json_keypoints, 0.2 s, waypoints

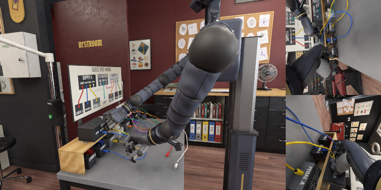R 578 192 125, 70 10 -71, -3 99 11, 3, tips 19 34 107, 19 57 109, 7 45 62, -10 43 56, -22 42 51. L 399 371 90, 60 41 -69, -62 78 -7, 8, tips 18 -30 107, 18 -64 108, 7 -43 74, -10 -40 66, -21 -39 59. Base. Camera 180 901 435, 26 -95 -16, -96 -26 -3
{"right": {"points": [493.7, 179.3, 210.1, 578.1, 180.5, 124.1, 577.3, 203.0, 126.6], "thumb": [19.5, 33.5, 107.4], "index": [19.1, 57.1, 108.6], "middle": [6.8, 45.2, 62.4], "ring": [-10.0, 43.0, 56.0], "little": [-21.6, 41.8, 50.8]}, "left": {"points": [326.9, 321.8, 172.3, 390.2, 382.3, 89.1, 407.6, 360.4, 91.1], "thumb": [17.5, -30.5, 106.7], "index": [18.1, -63.6, 107.9], "middle": [6.6, -43.3, 74.2], "ring": [-9.9, -40.0, 66.1], "little": [-21.5, -39.3, 59.4]}, "base": [0.0, 0.0, 0.000]}

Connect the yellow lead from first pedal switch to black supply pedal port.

{"right": {"points": [492.9, 178.5, 210.9, 577.3, 178.8, 124.6, 576.5, 204.3, 127.7], "thumb": [19.5, 30.5, 107.4], "index": [18.1, 59.1, 108.6], "ring": [-10.2, 43.2, 55.8], "little": [-21.8, 41.8, 51.7]}, "left": {"points": [313.9, 307.9, 167.6, 371.4, 371.8, 82.6, 391.0, 350.4, 84.8], "thumb": [17.4, -30.5, 106.8], "middle": [6.6, -43.4, 74.3], "ring": [-9.9, -40.0, 65.7], "little": [-21.3, -39.4, 59.5]}, "base": [0.2, 0.0, 0.001]}
